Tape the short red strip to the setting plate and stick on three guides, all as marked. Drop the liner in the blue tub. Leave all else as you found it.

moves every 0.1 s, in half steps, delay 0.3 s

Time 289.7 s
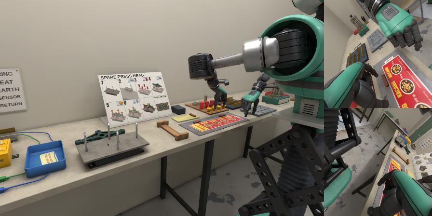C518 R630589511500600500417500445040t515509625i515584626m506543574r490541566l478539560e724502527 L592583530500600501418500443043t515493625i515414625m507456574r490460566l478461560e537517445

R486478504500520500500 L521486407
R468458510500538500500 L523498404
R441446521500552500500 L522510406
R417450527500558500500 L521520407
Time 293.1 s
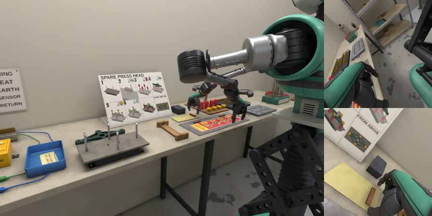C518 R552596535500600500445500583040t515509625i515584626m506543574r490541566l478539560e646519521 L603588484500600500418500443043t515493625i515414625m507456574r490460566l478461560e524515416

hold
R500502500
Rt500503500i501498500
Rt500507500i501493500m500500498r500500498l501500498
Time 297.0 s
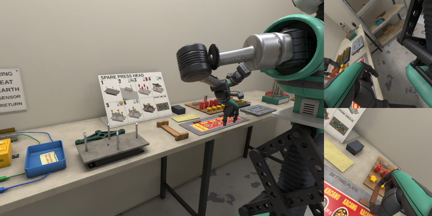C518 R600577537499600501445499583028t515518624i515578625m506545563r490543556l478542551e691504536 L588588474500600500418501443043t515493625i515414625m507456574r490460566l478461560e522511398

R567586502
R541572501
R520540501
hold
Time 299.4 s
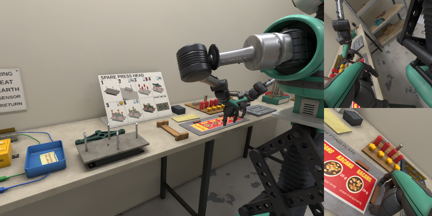C518 R625600537500600500445500584032t515516624i515581625m506545563r490543556l478542551e714512530 L588588474500600500418500443043t515493625i515414625m507456574r490460566l478461560e522511398

Rt500498500m500501504r500499503l500500503
Rt500502500m500500503r500500502l500500502
Rt500503500m500500502r500500502
Rt500503500i501499500r500500502
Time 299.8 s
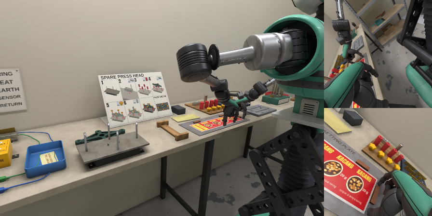C518 R625600537500600500445500584044t515506624i515586625m506543572r490541563l479540556e714512530 L588588474500600500418500443043t515493625i515414625m507456574r490460566l478461560e522511398

Rt500501500i501498500r500500502l501499502
R500498500t500505500i500493500m500500499r500500501l501499501
R500484500500500497500t500510500i500489500m500500497r500500497l501500498
R500470497t500501500i500502500m500500501r500500501l500500501
R506470487m500500501r500500501l500500501
R516480475t500495500
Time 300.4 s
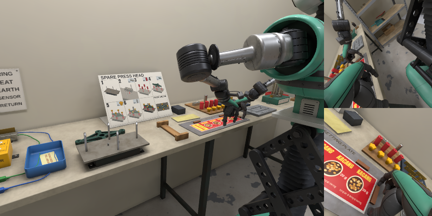C518 R625600537500600500445500584040t515508624i515583625m506543574r490540566l479539559e714512530 L588588474500600500418500443043t515493625i515414625m507456574r490460566l478461560e522511398

R525492464
R525498461
R519508471e508500496
R509512486
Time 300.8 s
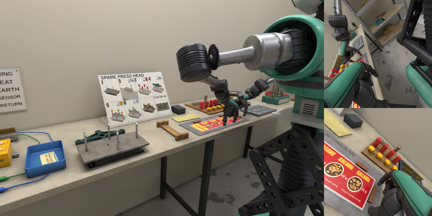C518 R626595535501600500445500584038t515510624i515584625m506543574r490540566l479539560e716510530 L588588474500600500418500443043t515493625i515414625m507456574r490460566l478461560e522511398

R501510498
hold
hold
hold
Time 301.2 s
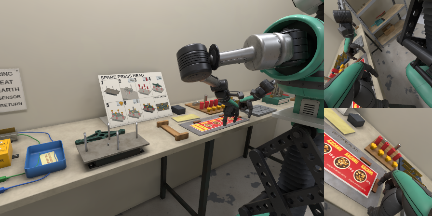C518 R630597529501600500445500584040t515509624i515585625m506543574r490540566l479539560e718511529 L588588474500600500418500443043t515493625i515414625m507456574r490460566l478461560e522511398

R500502500
R500504500
R500506500
R500506500
R500506500
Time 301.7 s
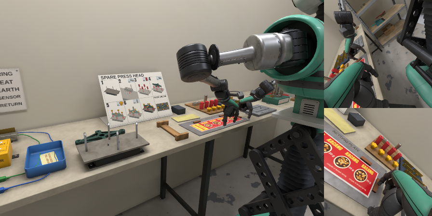C518 R630597529501600500445500584040t515509624i515585625m506543574r490540566l479539560e718511529 L588588474500600500418500443043t515493625i515414625m507456574r490460566l478461560e522511398

R501508498
R501510498
R501512498
hold
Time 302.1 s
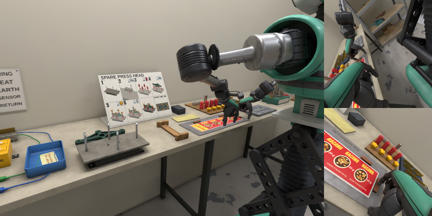C518 R630598529500600501445500583039t515509624i515585625m506543574r490540566l479539560e718511529 L588588474500600500418500443043t515493625i515414625m507456574r490460566l478461560e522511398

Ri500500501
R501512498
hold
R503512500
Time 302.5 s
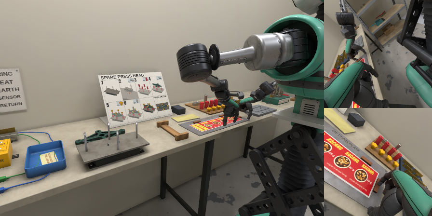C518 R630598529500600501445499584039t515509624i515584625m506543574r490540566l479539560e718512529 L588588474500600500418500443043t515493625i515414625m507456574r490460566l478461560e522511398

Ri502501500
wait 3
R501508498
R501506498
R501504498i502501501
R501502498
hold
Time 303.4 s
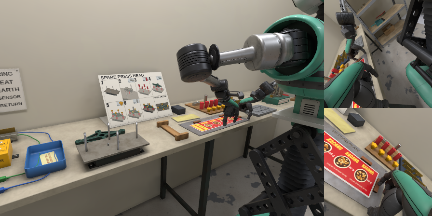C518 R630598529500600501445499584040t515509624i515584625m506543574r490540566l479539560e718512529 L588588474500600500418500443043t515493625i515414625m507456574r490460566l478461560e522511398

R500502500
hold
R500500500
R500494500i500500499
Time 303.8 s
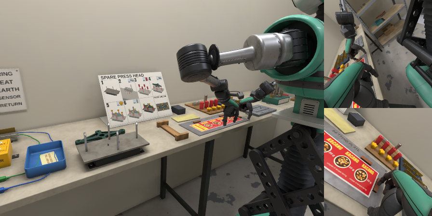C518 R630598529500600501445500584040t515509624i516585626m506543574r490540566l479539560e718511529 L588588474500600500418500443043t515493625i515414625m507456574r490460566l478461560e522511398

R500488500i499500500
R500488500
Ri499500500
hold
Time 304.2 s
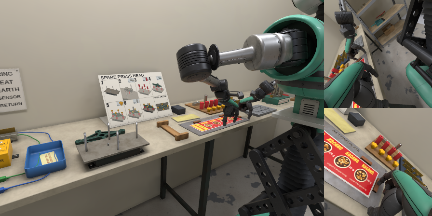C518 R630597529501600500445500584040t515509624i516585625m506543574r490540566l479539560e718511528 L588588474500600500418500443043t515493625i515414625m507456574r490460566l478461560e522511398

hold
hold
R500468500t500504500i500495500
R500434500
R497410500t500504500i500495500
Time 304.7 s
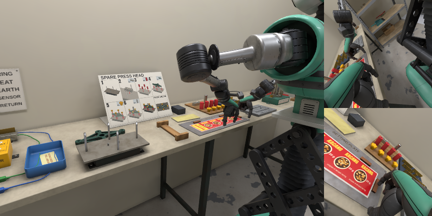C518 R630596529501600500445501583040t515509624i515585625m506543574r490540566l479539560e719511528 L588588474500600500418500443043t515493625i515414625m507456574r490460566l478461560e522511398

R498410499e522464492
R498408499t500507499i500493499m500500498r500500498l500500498e522464492
R499414502t500499500i500499500m500501500r500501500l501500500e516466493
R500446500t500504500i500496500m500500499r500500499l500500499
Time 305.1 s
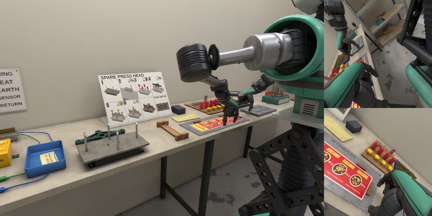C518 R630583529501600500445500583034t515513624i515580625m506543574r490540566l479539560e722507527 L588588474500600500418500443043t515493625i515414625m507456574r490460566l478461560e522511398

R500478500t500498500i500503500m500500501r500500501l500500501
hold
R499500502499500502500i500503500
R500500500
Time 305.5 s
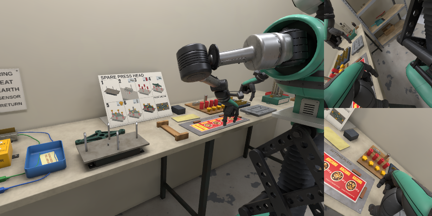C518 R630569529501600500445500583029t515516624i515576625m506544573r490540565l479539559e725501526 L588588474500600500418500443043t515493625i515414625m507456574r490460566l478461560e522511398

hold
hold
hold
hold
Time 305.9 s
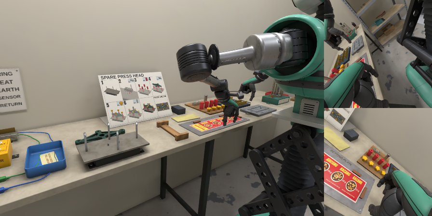C518 R630569529500600500445501583032t515514624i515579625m506543574r490540566l479539559e726501525 L588588474500600500418500443043t515493625i515414625m507456574r490460566l478461560e522511398

hold
hold
hold
hold
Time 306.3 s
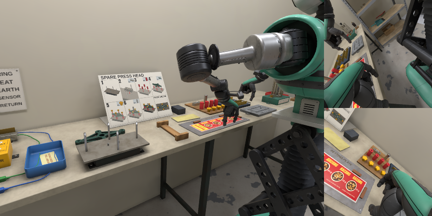C518 R630569529500600500445501583032t515514624i515579625m506543574r490540566l479539559e726501525 L588588474500600500418500443043t515493625i515414625m507456574r490460566l478461560e522511398

hold
hold
hold
hold
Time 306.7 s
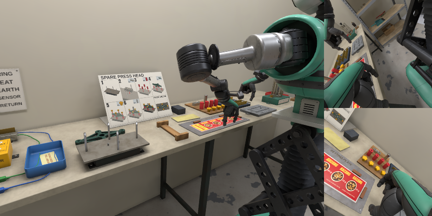C518 R630569529500600500445501583032t515514624i515579625m506543574r490540566l479539559e726501525 L588588474500600500418500443043t515493625i515414625m507456574r490460566l478461560e522511398

done
